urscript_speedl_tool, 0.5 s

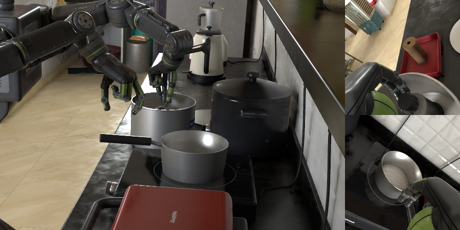R -110 417 1372, 0 100 0, 98 0 -19, 56, tips 15 11 124, 24 83 126, 7 82 126, -10 40 66, -22 39 60. L 0 495 1762, 0 100 1, 45 1 -89, 22, tips 15 -27 124, 24 -65 125, 6 -63 125, -10 -43 56, -22 -42 51. Base. Camera 635, 1 30 95, 100 -4 0

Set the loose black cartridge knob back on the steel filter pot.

speedl(in_tool([0.000, 0.000, 0.000, 0.00, 0.00, 0.00]), a=5) # right
rq_move(105) # right
set_thumb([0.000, 0.000, 0.000]) # right
set_index([0.000, 0.000, 0.000]) # right
set_middle([0.000, 0.000, 0.000]) # right
set_ring([0.000, 0.000, 0.000]) # right
set_little([0.000, 0.000, 0.000]) # right
speedl(in_tool([0.000, 0.001, 0.019, 0.00, 0.00, 0.00]), a=5) # left
rq_move(236) # left
set_thumb([0.000, 0.000, 0.000]) # left
set_index([0.000, 0.000, 0.000]) # left
set_middle([0.000, 0.000, 0.000]) # left
set_ring([0.000, 0.000, 0.000]) # left
set_little([0.000, 0.000, 0.000]) # left
set_base([0.000, 0.000, 0.000])
